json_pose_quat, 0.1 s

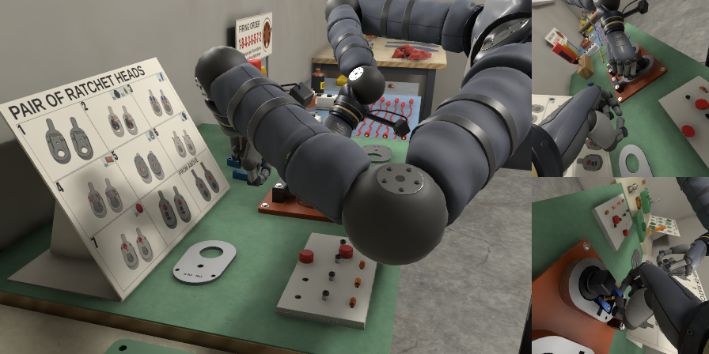R 384 69 43, 50 0 -87, 0 100 0, 2, tips 18 34 107, 18 57 108, 7 44 65, -10 42 57, -21 41 52. L 430 223 103, -1 0 -100, 0 100 0, 0, tips 18 -38 106, 19 -56 108, 6 -43 74, -10 -40 66, -22 -39 60. Base. Camera 195 964 422, 27 -89 -37, -96 -29 0
{"right": {"position": [0.384, 0.069, 0.043], "rotation": [0.258, 0.001, 0.966, -0.001], "gripper": 0.002, "thumb": [0.018, 0.034, 0.107], "index": [0.018, 0.057, 0.108], "middle": [0.007, 0.044, 0.065], "ring": [-0.010, 0.042, 0.057], "little": [-0.021, 0.041, 0.052]}, "left": {"position": [0.430, 0.223, 0.103], "rotation": [0.004, 0.001, -1.000, 0.002], "gripper": 0.000, "thumb": [0.018, -0.038, 0.106], "index": [0.019, -0.056, 0.108], "middle": [0.006, -0.043, 0.074], "ring": [-0.010, -0.040, 0.066], "little": [-0.022, -0.039, 0.060]}, "base": [0.000, 0.000, 0.000]}

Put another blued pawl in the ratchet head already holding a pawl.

{"right": {"position": [0.384, 0.069, 0.041], "rotation": [0.258, -0.004, 0.966, 0.000], "gripper": 0.000, "thumb": [0.018, 0.037, 0.105], "index": [0.019, 0.052, 0.105], "ring": [-0.010, 0.043, 0.057]}, "left": {"thumb": [0.018, -0.037, 0.106], "little": [-0.021, -0.039, 0.060]}}
